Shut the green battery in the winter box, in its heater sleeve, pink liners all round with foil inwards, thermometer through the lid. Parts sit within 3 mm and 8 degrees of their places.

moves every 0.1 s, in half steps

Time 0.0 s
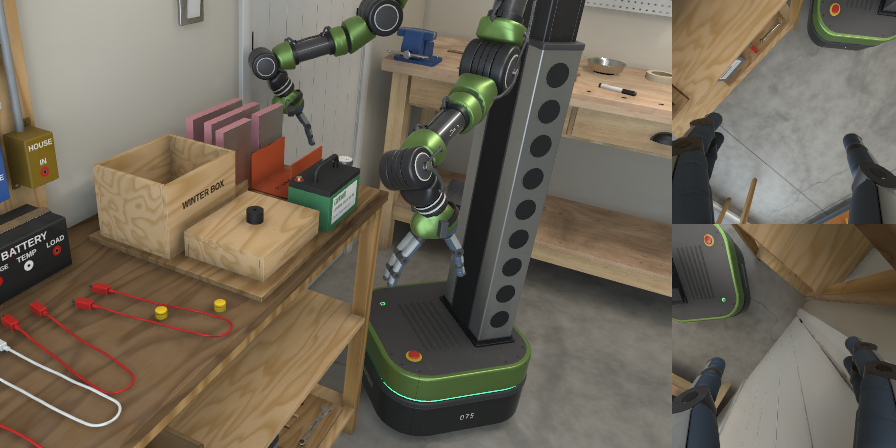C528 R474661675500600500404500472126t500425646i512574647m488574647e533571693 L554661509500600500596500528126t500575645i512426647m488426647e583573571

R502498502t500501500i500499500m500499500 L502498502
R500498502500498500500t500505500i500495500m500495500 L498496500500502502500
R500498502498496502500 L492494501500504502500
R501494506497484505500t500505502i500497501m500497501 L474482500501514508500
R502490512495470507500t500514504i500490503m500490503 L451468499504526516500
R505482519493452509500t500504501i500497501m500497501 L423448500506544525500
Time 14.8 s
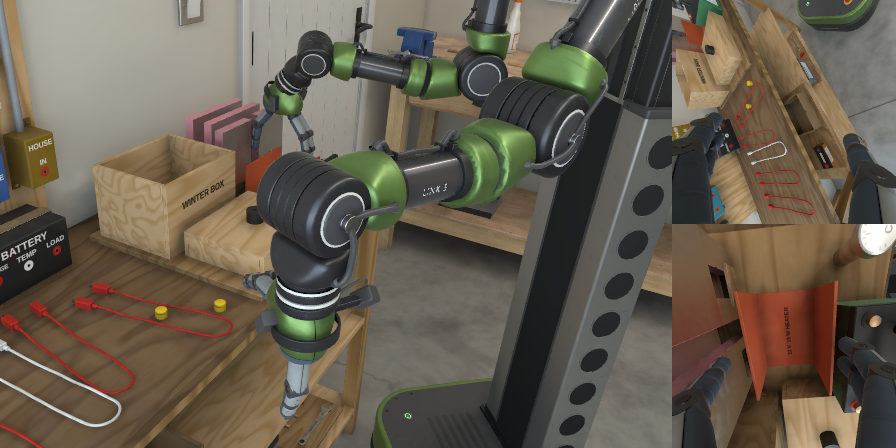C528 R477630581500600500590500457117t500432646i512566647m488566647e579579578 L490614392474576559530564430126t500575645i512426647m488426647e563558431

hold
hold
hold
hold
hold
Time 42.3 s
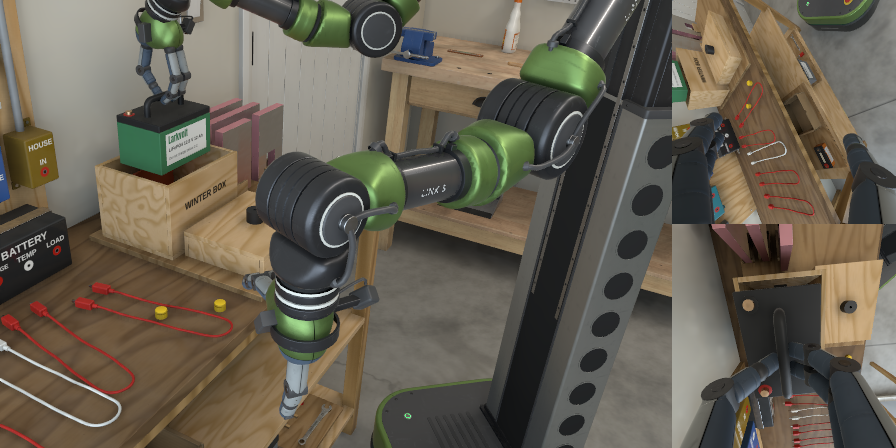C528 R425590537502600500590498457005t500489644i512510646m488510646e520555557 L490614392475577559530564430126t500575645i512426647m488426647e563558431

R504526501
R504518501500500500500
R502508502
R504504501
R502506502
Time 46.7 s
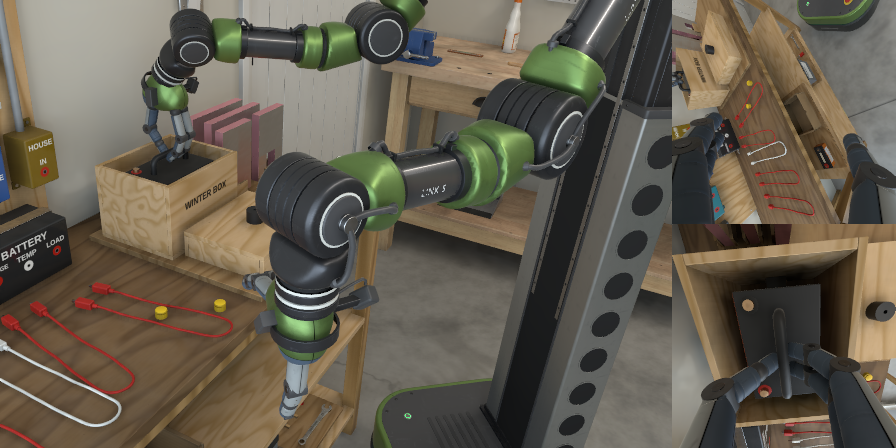C528 R426617536503600500590497457005t500488645i512510646m488510646e523558558 L490614392475577559530564430126t500575645i512426647m488426647e563558431

R500494502
R500496502
R502496502
R503496504
hold
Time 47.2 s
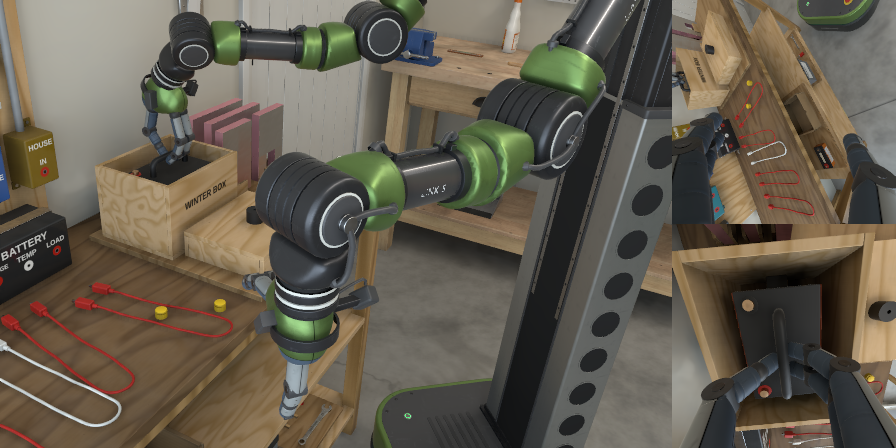C528 R426619536503600500590497457005t500488645i512510646m488510646e523558558 L490614392475577559530564430126t500575645i512426647m488426647e563558431

R504494501
hold
R504492501
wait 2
R504500501t500514494i500487494m500487494
Rt500500501i500499500m500499500
Rt500499500i500501500m500501500
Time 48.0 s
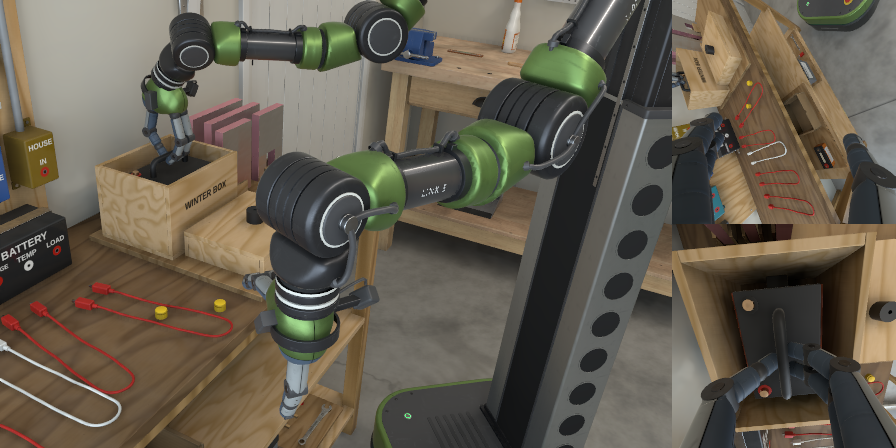C528 R426619536503600500590497457006t500487645i512510646m488510646e523558558 L490614392474576559530564430126t500575645i512426647m488426647e563558431

Rt500498500i500503500m500503500
R502502502500500498500t500497499i500504500m500504500
Rt500494499i500508500m500508500
Rt500492500i500507500m500508500
Rt500496500
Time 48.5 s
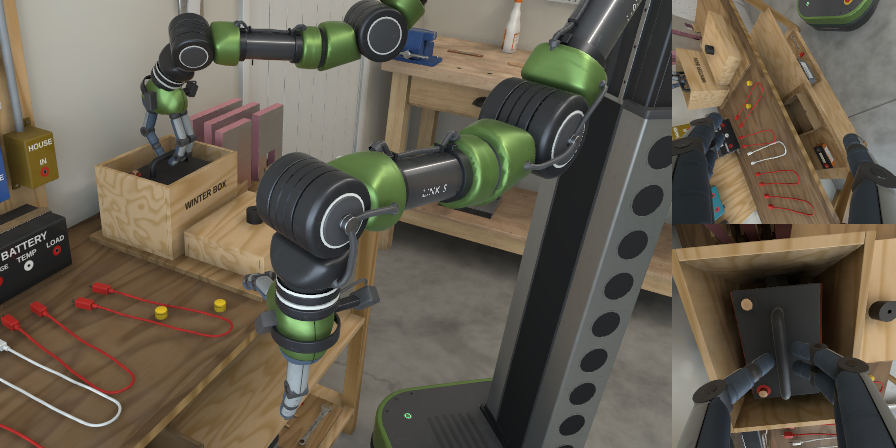C528 R426619536503600500590497457021t500480645i512517646m488517646e522557558 L490614392474576559530564430126t500575645i512426647m488426647e563558431

Ri500503500
hold
R503496504
R503492504
R503480504
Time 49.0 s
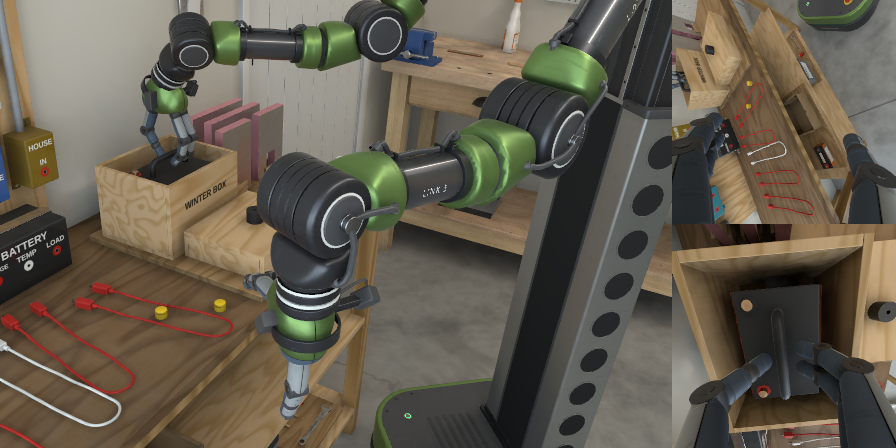C528 R426619536503600500590497457025t500478645i512520646m488520646e522557558 L490614392474576559530564430126t500575645i512426647m488426647e563558431

R502462502
R503450504
R501448508
R502452524
R499460547498500502500
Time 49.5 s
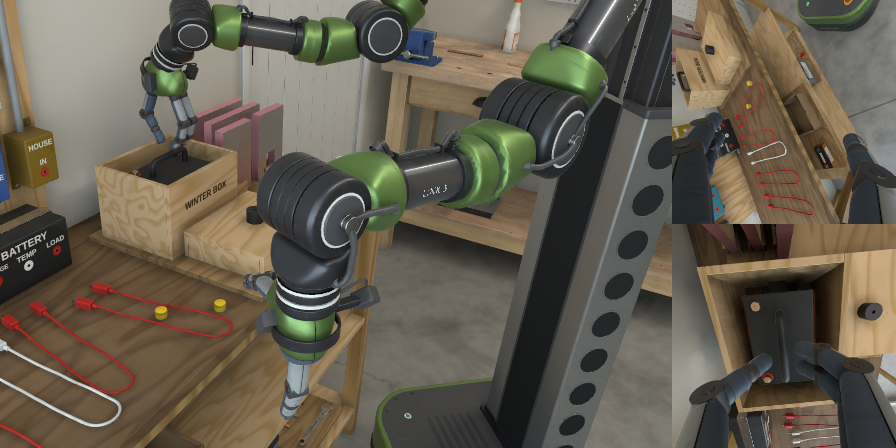C528 R426610538503600500590497457025t500478645i512520646m488520646e522558559 L490614392474576559530564430126t500575645i512426647m488426647e563558431

R504472582498502500500
R516486617500502498500
R526496644
R530500659
R529498666
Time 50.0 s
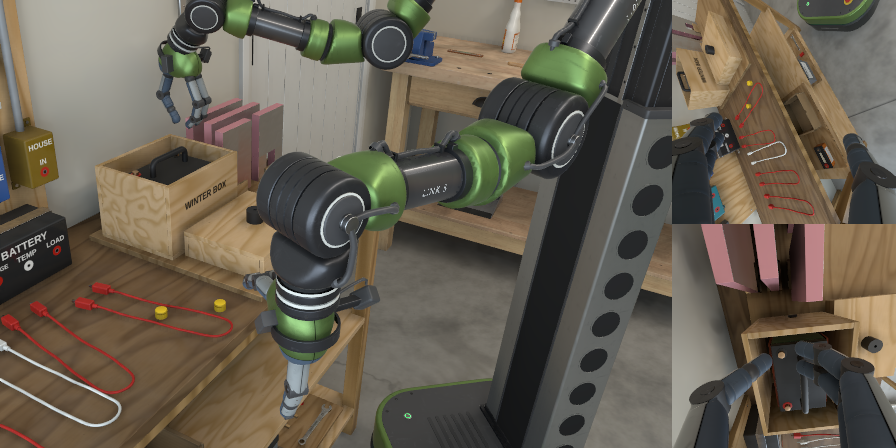C528 R429608562504600499590496457025t500478645i512520646m488520646e527563568 L490614392474576559530564430126t500575645i512426647m488426647e563558431

R527494668500500502500
R525492668501500504500
R525494666501500506500
R526496656503500506500
R525498638503500506500 L502498502
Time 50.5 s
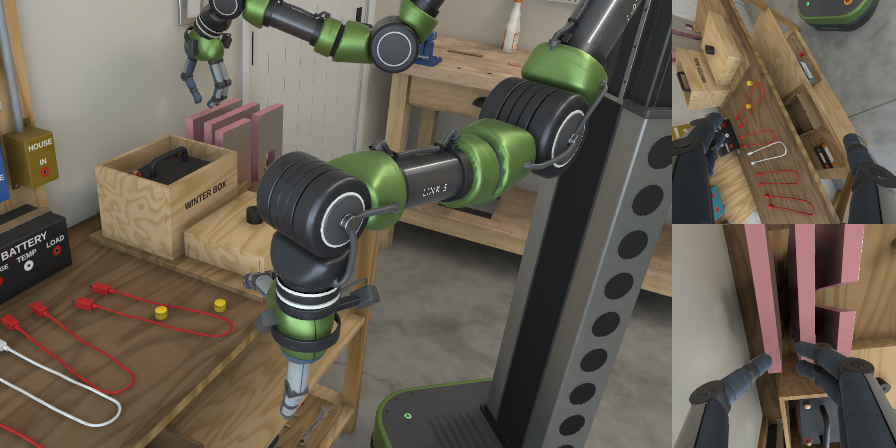C528 R434607594501600500590499457025t500478645i512520646m488520646e534567580 L490614392474576559530564430126t500575645i512426647m488426647e563558431

R520498606
R515498571
R510498539500500502500
hold
R503498506
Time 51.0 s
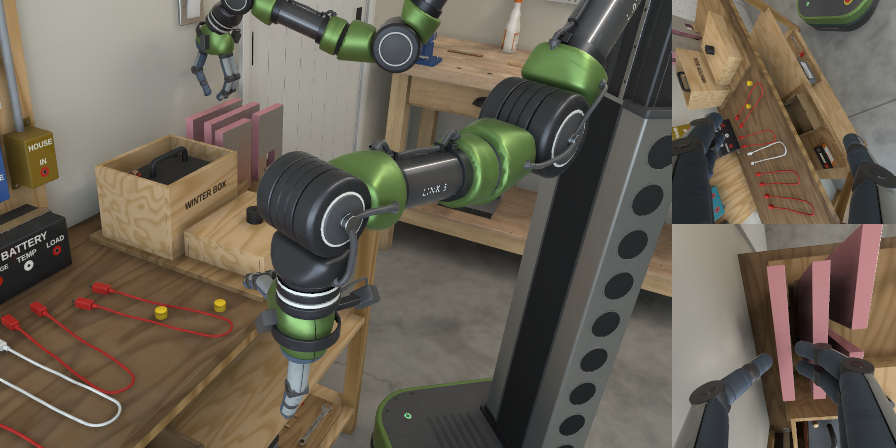C528 R436607606500600500590500457025t500478645i512520646m488520646e536568585 L490614393474577559530564430126t500575645i512426647m488426647e563558431

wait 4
R500500500
hold
hold
hold
R502502502
R502504502
R502514502
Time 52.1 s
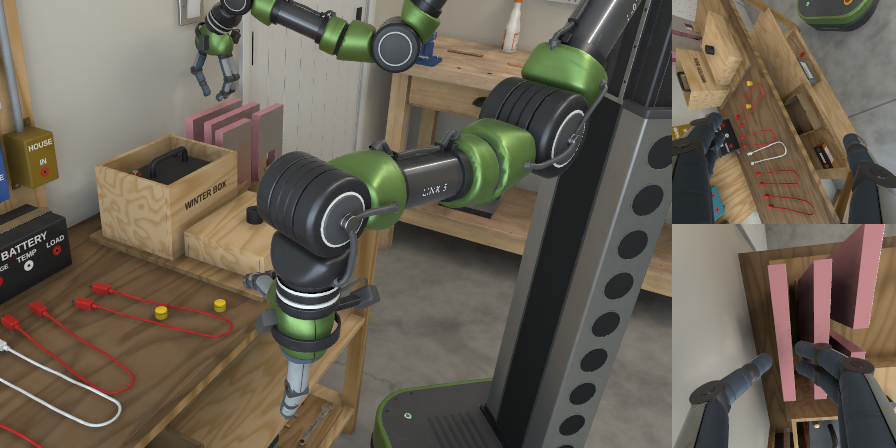C528 R436607606499600500590500457025t500478645i512520646m488520646e536568585 L490614393474577559530564430126t500575645i512426647m488426647e563558431

R502524500
R502538500
R502546500
R502546502
R502540502
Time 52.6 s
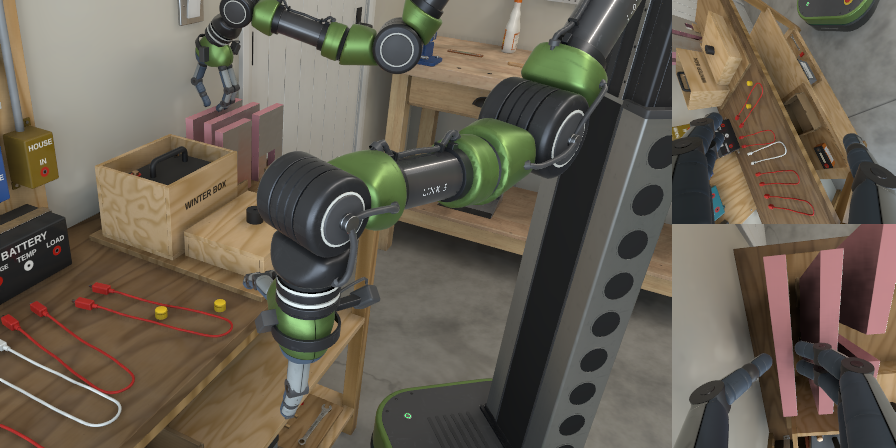C528 R436614606500600500590500457025t500478645i512520646m488520646e537569585 L490614392474577559530564430126t500575645i512426647m488426647e563558431

R502528502
hold
R502506502
hold
hold
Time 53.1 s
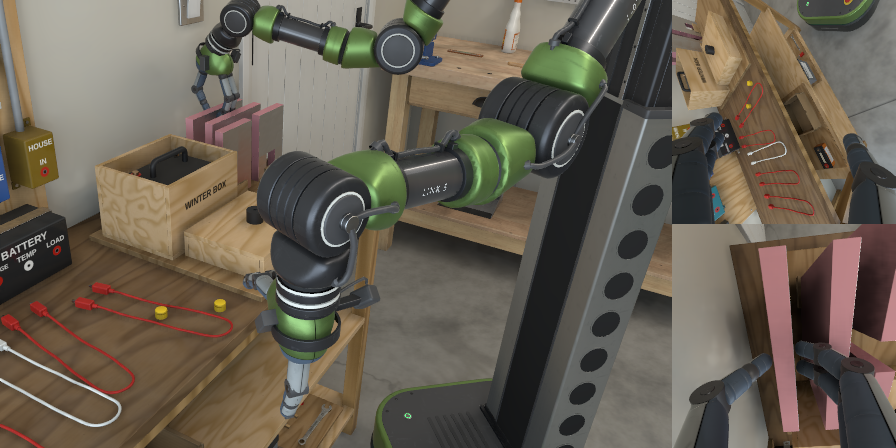C528 R436618606499600500590501457025t500478645i512520646m488520646e538569585 L490614392474577559530564430126t500575645i512426647m488426647e563558431

hold
Rt500503500i500496500m500496500
Rt500504500i500495500m500495500
hold
Rt500504500i500495500m500495500
Rt500499500i500498500m500499500
Rt500504499i500497499m500497499
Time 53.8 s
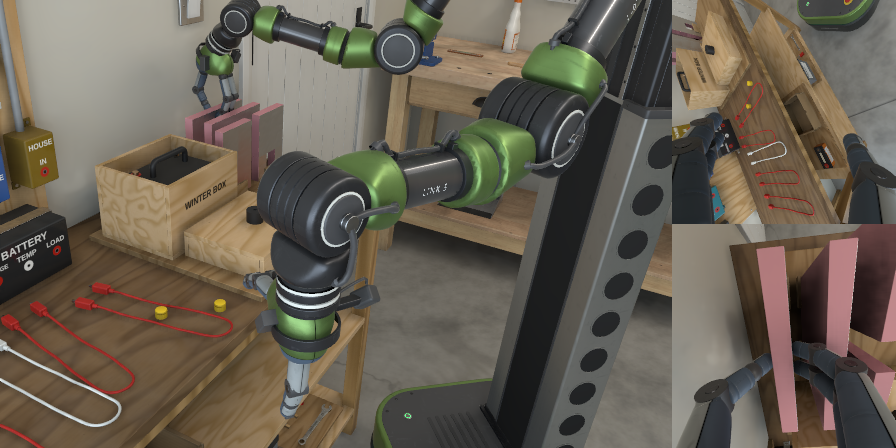C528 R436618606499600500590501457018t500481645i512516647m488516647e538569585 L490614392474577559530564430126t500575645i512426647m488426647e563558431

Rt500509496i500494497m500494497
Rt500513495i500491496m500491496
hold
R502494500i500491497m500491497
R502488500
R502472500
R502458500
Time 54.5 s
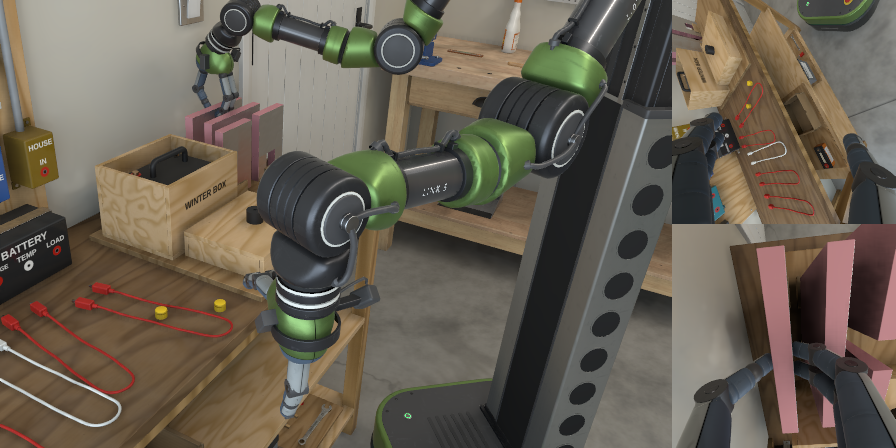C528 R436617606500600500590500457015t500483644i512515646m488515646e538569585 L490614393474577559530564430126t500575645i512426647m488426647e563558431

R500446500
R497444496500502500500
R486446486500508500500
R473450470500516500500
R455446444498524500500
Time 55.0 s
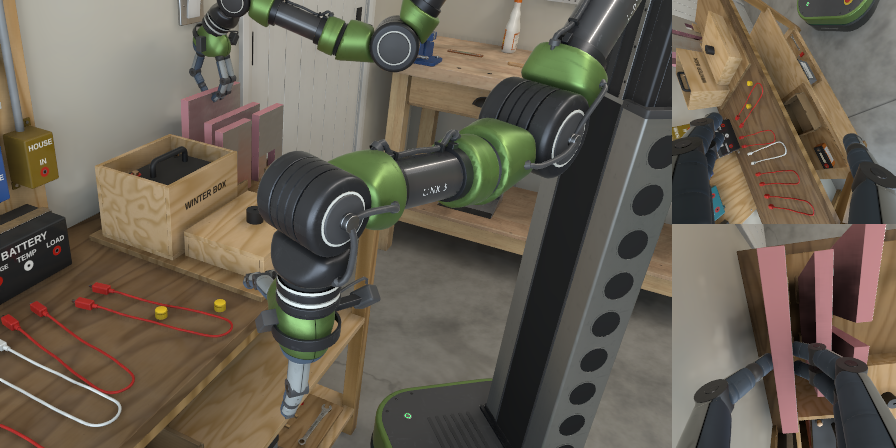C528 R434607604499600500589501454015t500483644i512515646m488515646e534568584 L491614393474577559530564430126t500575645i512426647m488426647e563558431

R439438420498532502500
R430428397499530504500
R428418385499526504500
R432406385499516506500
R435394391499508506500
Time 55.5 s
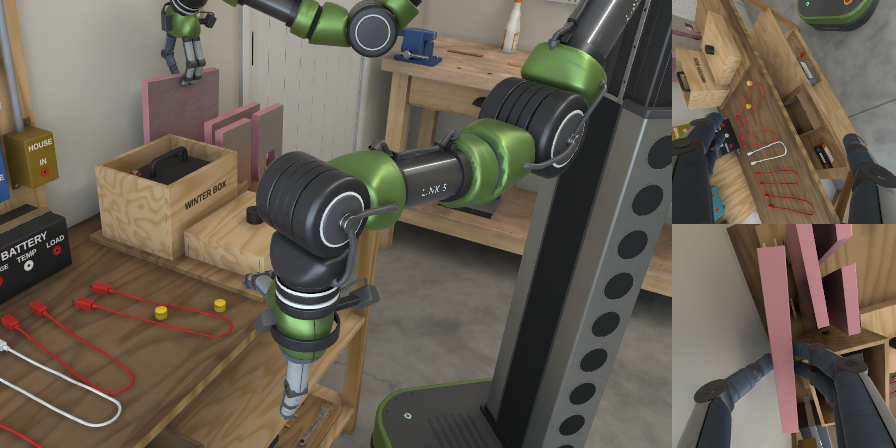C528 R420593585497600499579502438015t500483644i512515646m488515646e520558577 L490614392475577559530564430126t500575645i512426647m488426647e563558431

R445390391499498506500
R456394385499490504500
R474420370496480501500
R489448360495472497500
R500482365495470495500
